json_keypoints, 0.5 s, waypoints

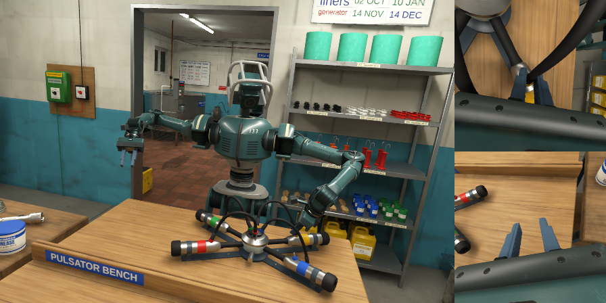R 403 -429 259, 67 23 -71, 33 -94 0, 32. L 395 293 91, -30 -41 -86, -95 19 24, 14. Base. Camera 1449 230 633, -95 -21 -24, -23 97 8
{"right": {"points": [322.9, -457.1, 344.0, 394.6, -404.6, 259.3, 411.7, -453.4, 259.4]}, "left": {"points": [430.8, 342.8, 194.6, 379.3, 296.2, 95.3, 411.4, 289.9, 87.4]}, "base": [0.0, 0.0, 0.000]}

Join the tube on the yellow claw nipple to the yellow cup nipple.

{"right": {"points": [324.2, -455.5, 345.2, 395.9, -403.2, 260.4, 413.0, -452.0, 260.5]}, "left": {"points": [431.5, 343.9, 197.5, 386.1, 294.0, 97.8, 405.2, 290.4, 92.9]}}
